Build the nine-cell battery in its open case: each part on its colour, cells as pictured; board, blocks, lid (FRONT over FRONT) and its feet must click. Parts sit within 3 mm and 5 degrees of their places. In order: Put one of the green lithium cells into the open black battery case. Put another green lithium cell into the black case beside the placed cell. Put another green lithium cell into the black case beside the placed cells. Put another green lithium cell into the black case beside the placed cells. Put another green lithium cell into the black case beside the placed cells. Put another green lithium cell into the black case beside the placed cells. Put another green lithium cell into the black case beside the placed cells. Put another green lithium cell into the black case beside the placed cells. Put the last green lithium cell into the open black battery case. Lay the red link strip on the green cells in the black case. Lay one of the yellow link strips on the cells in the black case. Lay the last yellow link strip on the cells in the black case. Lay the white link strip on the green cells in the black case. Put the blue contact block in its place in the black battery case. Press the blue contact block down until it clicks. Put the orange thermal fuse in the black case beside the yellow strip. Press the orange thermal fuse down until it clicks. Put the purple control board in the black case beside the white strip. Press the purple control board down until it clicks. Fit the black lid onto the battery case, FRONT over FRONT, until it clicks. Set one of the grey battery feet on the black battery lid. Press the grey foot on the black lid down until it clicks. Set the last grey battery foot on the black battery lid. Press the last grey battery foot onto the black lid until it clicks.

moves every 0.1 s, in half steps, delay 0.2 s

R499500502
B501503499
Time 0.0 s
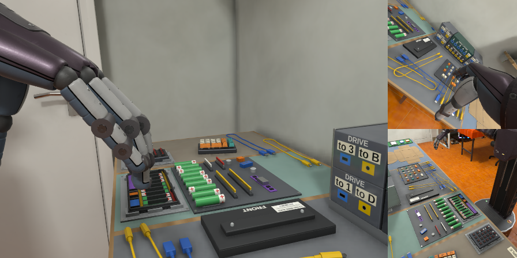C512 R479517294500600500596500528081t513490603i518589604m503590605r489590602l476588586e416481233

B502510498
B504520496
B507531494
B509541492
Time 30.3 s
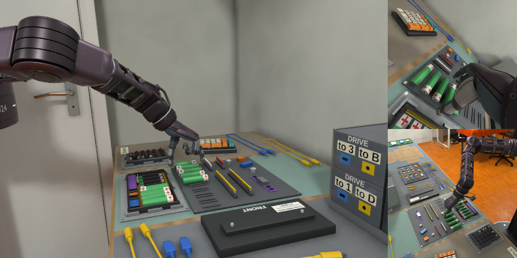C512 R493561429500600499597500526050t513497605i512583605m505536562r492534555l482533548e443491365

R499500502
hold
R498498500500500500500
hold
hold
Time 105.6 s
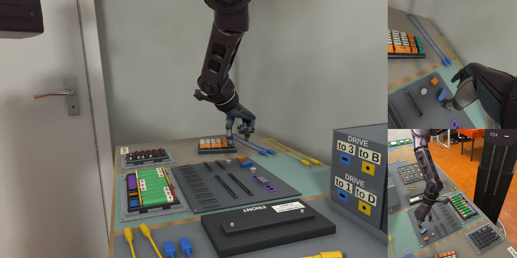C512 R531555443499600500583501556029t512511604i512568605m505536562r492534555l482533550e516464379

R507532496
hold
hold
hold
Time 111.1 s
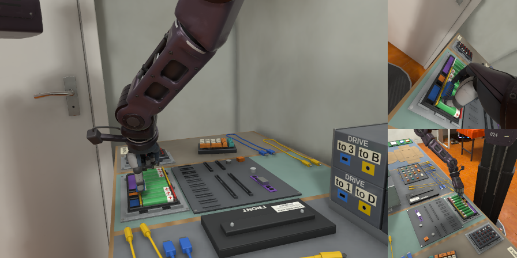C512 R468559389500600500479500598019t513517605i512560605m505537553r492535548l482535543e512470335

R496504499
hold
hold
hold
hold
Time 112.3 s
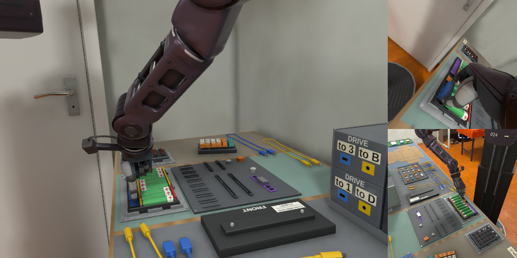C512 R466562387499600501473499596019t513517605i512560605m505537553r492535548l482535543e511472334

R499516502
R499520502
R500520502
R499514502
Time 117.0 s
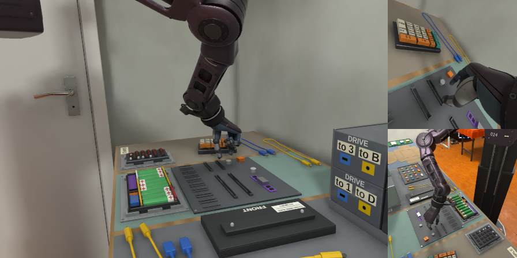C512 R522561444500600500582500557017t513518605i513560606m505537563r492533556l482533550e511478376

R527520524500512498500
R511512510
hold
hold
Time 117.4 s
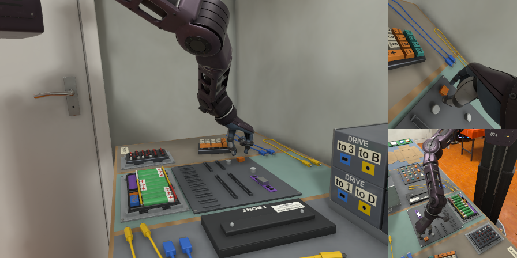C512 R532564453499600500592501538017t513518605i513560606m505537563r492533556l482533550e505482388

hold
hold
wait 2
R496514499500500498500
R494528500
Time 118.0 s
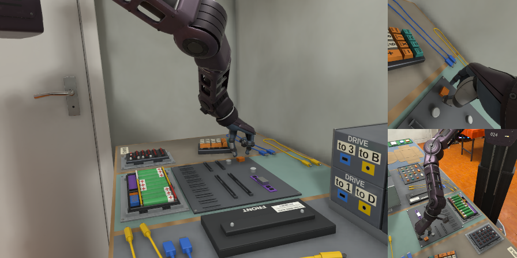C512 R533565454499600500592501538017t513518605i513560606m505537563r492533556l482533550e504482388

R494526500
hold
hold
R498498499
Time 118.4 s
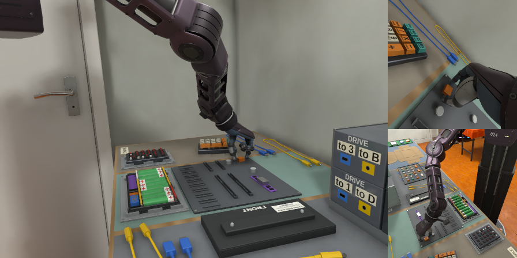C512 R532569453500600500592500538017t513518605i513560606m505537563r492533556l482533550e502485390

hold
Rt500507500i500494500
hold
Rt500507500i500494500
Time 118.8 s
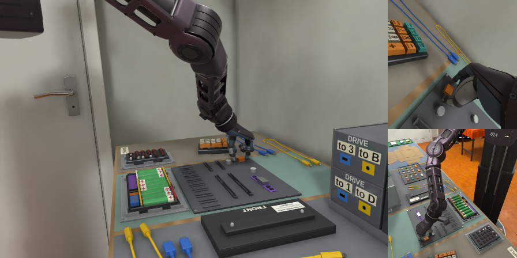C512 R532569453500600500592500538017t513518605i513560606m505537563r492533556l482533550e502485390

Rt500506500i500494500
Rt500503499i500496499
Rt500507497i501492497m500500498r500501499l500500499
Rt501512495i502487495m500500497r500500497l501500498
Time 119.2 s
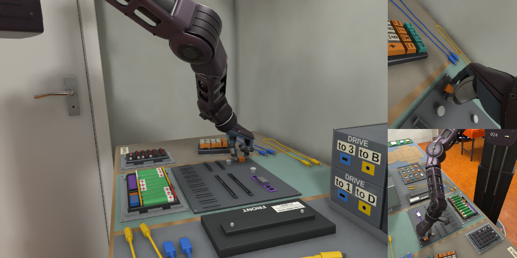C512 R532569453500600500592500538008t513525605i513555606m505537563r492533556l482533550e502485390

Rt501515495i502486495
R496488499i502487496m500500497l501500498e510488498
R495468497t501514496m500500497r500500498l500500498e522476488
R480454486502492500500r500500498l500500498e537468466
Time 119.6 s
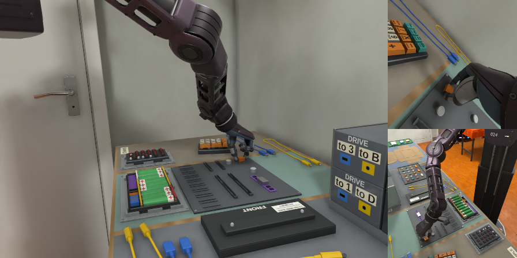C512 R532569453500600500592500538007t513525604i513553605m505537560r492533554l483533549e502485390

R456456466500476500500m500500497r500500498l500500498e544468437
R431468445500460500500r500500498l500500498e544472419
R415482433500450500500e536478415
R405492427500446500500m500500498r500500498l500501498
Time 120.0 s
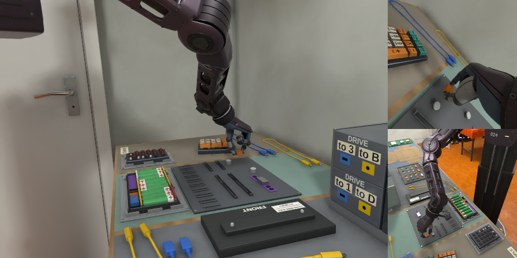C512 R529562451500600500590500543007t513525604i513553605m505537557r492533551l482533547e508480384

R403498425500444500500
R403498425498442500500
R405498427499440502500m500501498r499501499l500501499e510486434
R405498425499442502500e508486440
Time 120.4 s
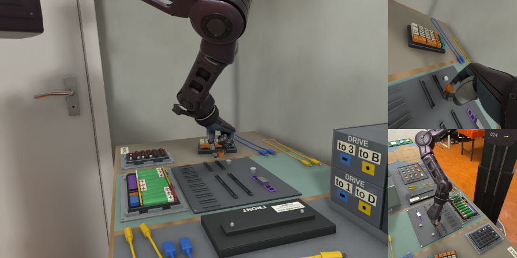C512 R513560438501600500571499570007t513525604i513553605m505537555r492533549l482534544e513477369

R405498425500442502500e504488443
R405498427500442500500e501492446
R406498429500442500500r500501499l500501499e499492453
R405498427498444500500e498494459
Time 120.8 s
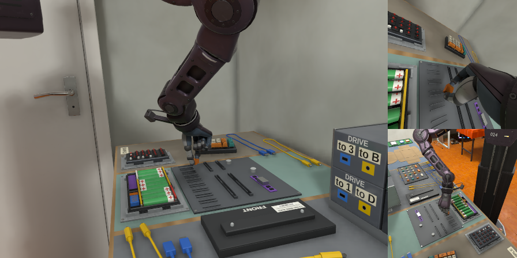C512 R495559424501600500540500592007t513525604i513553605m506538553r491534548l482535544e514475357

R405498427498444500500e497494464
R408498428498444500500e497496470
R413500431500446502500e497498478
R426506442500456502500r500501500
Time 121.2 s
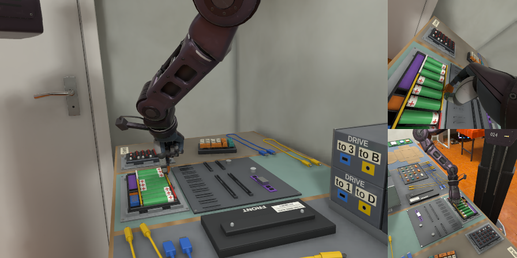C512 R478559410501600500505500600007t513525604i513553605m506538553r492535547l482536543e514474349

R447516462500472500500
R470518479498486500500
R485514491
hold
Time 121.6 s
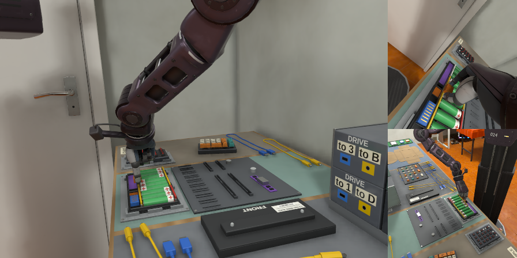C512 R464560399501600501476499597007t513525604i513553605m506538553r492535547l482536543e513475346

hold
hold
hold
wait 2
R499508502504502499500
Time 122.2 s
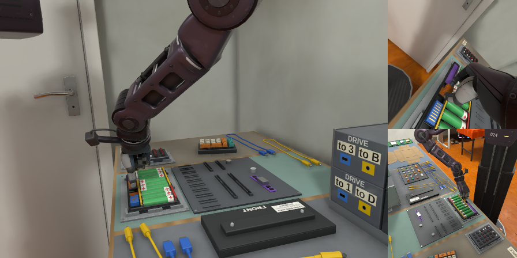C512 R463562398500600500474500596007t513525604i513553605m506538553r492536547l482536543e513476346

R499518504506504500500
R499524502
R498522500
R498516500502500500500
R498510500
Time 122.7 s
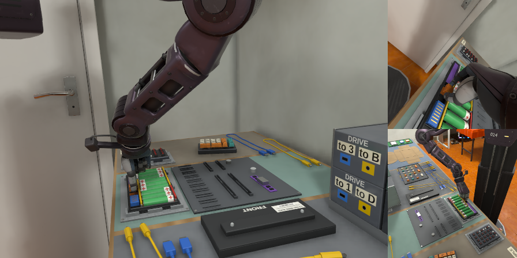C512 R463564398500600503475497597007t513525604i513553605m506538553r492536547l482536543e511478345

hold
hold
hold
Rt501507498i501493498
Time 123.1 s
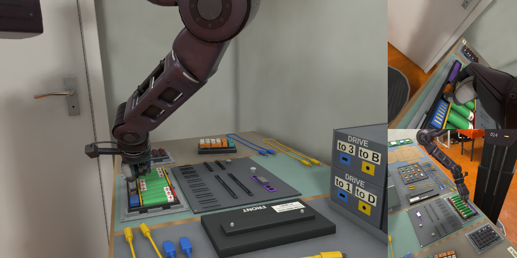C512 R463567398500600504475497597007t512525604i513553605m506538553r492536547l482536543e510480344

R498498500t501500500i500499500
R498494500t500498500i500502500
R499488502t500496500i500504500
R499484504
R498482509t500498500
R496486517m500499504r500499504l500500502
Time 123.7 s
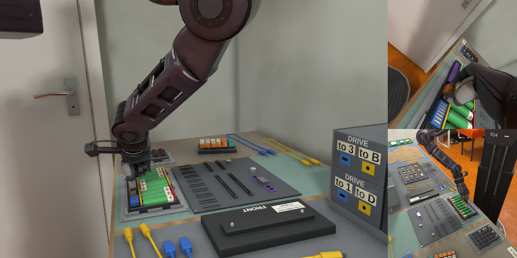C512 R463566398500600503475497597011t512523604i513555605m506538553r492536547l482536543e511479344

R494492526i500501500m500498506r500499503l500499503
R493498529m500499507r500498504l501498505
R494502526m500499504r500499504l500499503
R496508516m500500503
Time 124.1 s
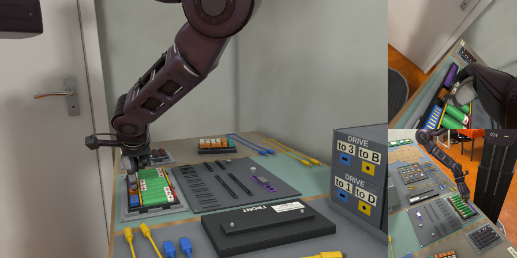C512 R462563402500600503475497597013t512521604i513558605m506536557r492535550l482535545e511479347

R498512507r500501503l500499503
R498516500m500500502r500500502
R498520500m500501501
R500520502t501499501m500501501
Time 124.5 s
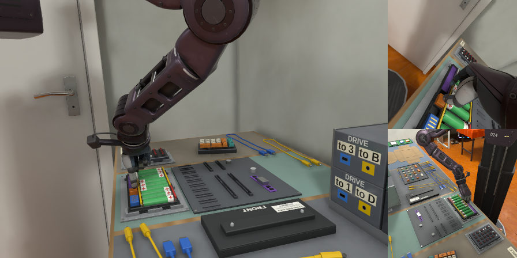C512 R462564404500600503475497597013t512521604i513558605m506536561r492534554l482534548e511480349

R500520502
Rt503499501
hold
hold
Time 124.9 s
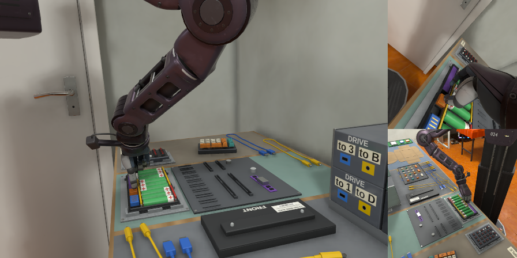C512 R461564404500600503475497597014t511521604i513558605m506537562r492534555l482533550e511480350

R505498503t504491502i500506500e501496498
R511480503t504490502e509480494
R541470506t504488502
R572470507t500497500
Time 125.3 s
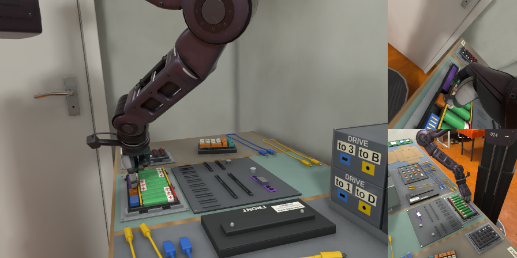C512 R462564404501600502475498597018t513518605i513561605m506537562r492534555l482533550e511480350

R599482508500498500500t498502499
R610494510
R616502512498498500500
R616504510498498500500
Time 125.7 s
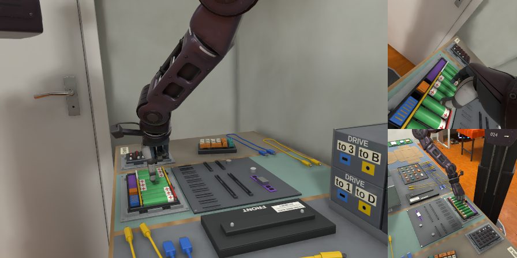C512 R476559405500600503475497597025t514513605i513564605m506537562r492534555l482533550e515471347

R618504512498498499500
R618504510498498499500
R616504510498498499500
R616502510
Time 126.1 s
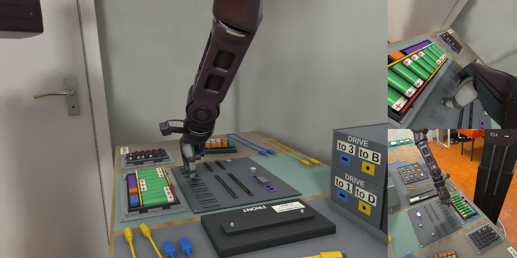C512 R498560407500600502473498596023t513514604i513564605m506537562r492534555l482533550e517464346

R616502512498498500500
R614504511498498500500
R610504512
R601506510500498498500
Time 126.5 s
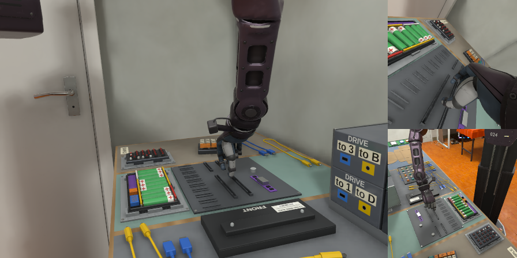C512 R520561409499600501472499596023t513514604i513564605m506537562r492534555l482533550e518463350

R578514507
R550522504
R523518500
hold
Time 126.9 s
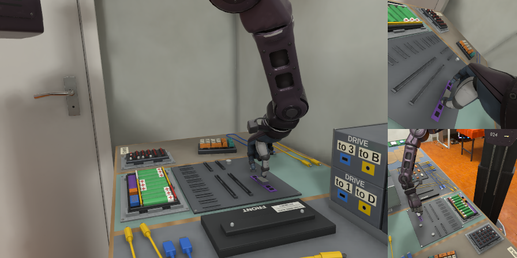C512 R538563411499600501470499596023t513514604i513564605m506537562r492534555l482533550e517468358

hold
R498500500
hold
hold
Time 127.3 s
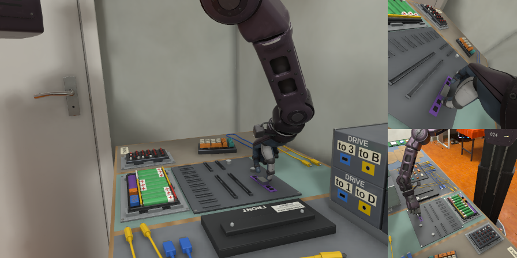C512 R540565411500600501471499596023t513514604i513564605m506537562r492534555l482533550e516471361

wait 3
R498498499
R496498499
hold
hold
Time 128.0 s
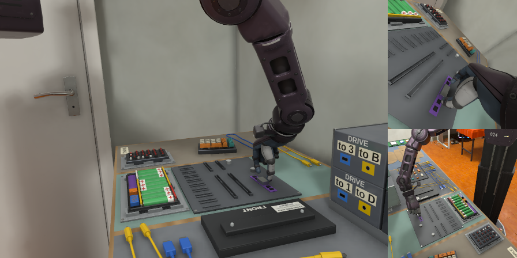C512 R540565411500600500471499596023t513514604i513564605m506537562r492534555l482533550e516471361

hold
R496512501498498500500
R494524501
R495522503
R497510503500500498500
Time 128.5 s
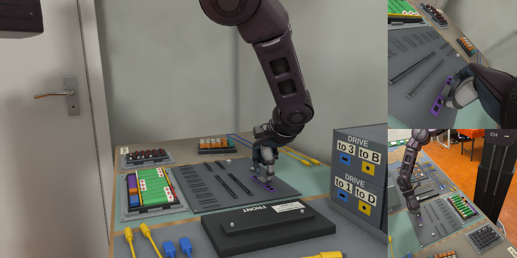C512 R539566410500600500470500595023t513514604i513564605m506537562r492534555l482533550e516472361

hold
hold
hold
Rt500505500i500495500
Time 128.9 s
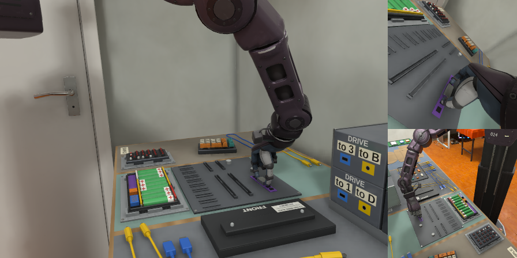C512 R539568411500600500470500595023t513514604i513564605m506537562r492534555l482533550e515474363

hold
hold
Rt500499500i500495500
Ri500495500
R498502499i500495500
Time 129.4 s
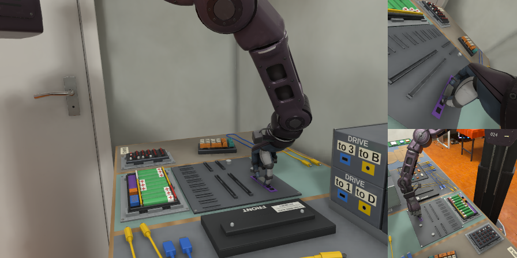C512 R539568411500600500470500595019t513517605i513560605m506537562r492534555l482533550e515474363

Ri500494500
Ri500494500
Ri501493500
Ri501492500
Rt500504500i501495499
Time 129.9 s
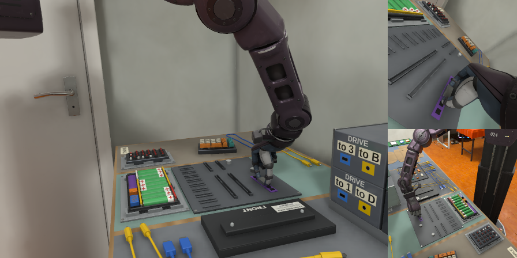C512 R539568411500600500470500595019t513515605i512556606m506537562r492534555l482533550e515474363

Rt500510499i501490497m500500499r500500499l501500499
Rt501516497i502486495m500500497r500500497l501500498
Rt501517497i502486495
R498490500m500500497l501500498
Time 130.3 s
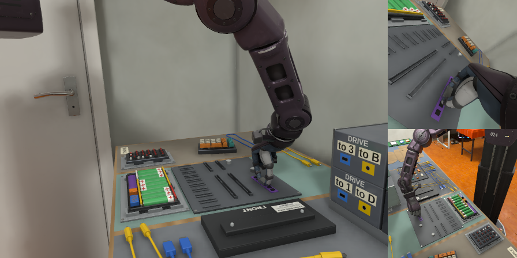C512 R539568411500600500470500595018t513515605i513553606m506537562r492534555l482533550e515474363

R496470501t501515497m500500497r500500498l500500498
R474454502r500500498
R437456503
R403468506m500500497r500500498l500500498
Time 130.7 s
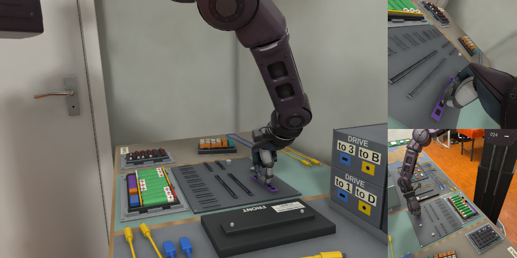C512 R539566411500600499470501595017t513516605i513553606m506537558r492534552l483533547e516472362

R385482508500502502500
R376490508
R374494509m500500498r500501498l500501498
R374494509500500500500
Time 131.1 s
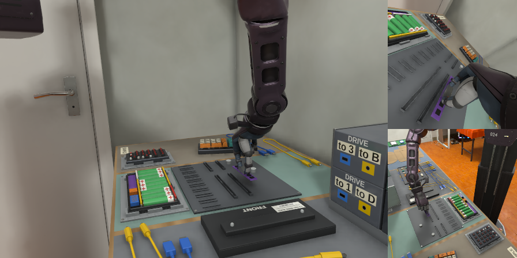C512 R524560412501600499470501596017t513516605i513553606m506537555r492533550l482533545e519463355

R377494510500502500500
R375496511
R376498508m500501499r499501499l500501499
R374496509
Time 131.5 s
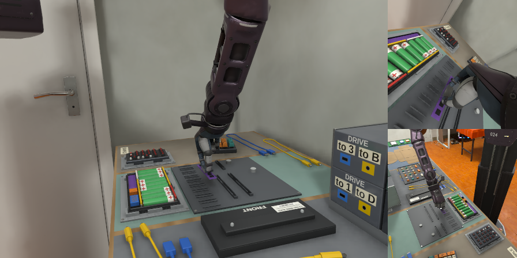C512 R501559413500600500471500596017t513516605i513553606m506537553r492534548l482534543e519461355

R376496508e486546518
R379496510500502502500
R383498509
R399504507
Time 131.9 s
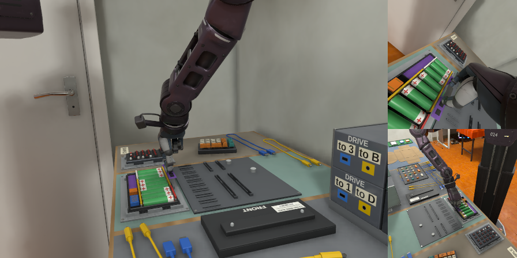C512 R478558415500600499472501596017t513516605i513553606m506538552r491535547l482535543e518467359

R429514505
R460518504502500500500
R482512502
hold
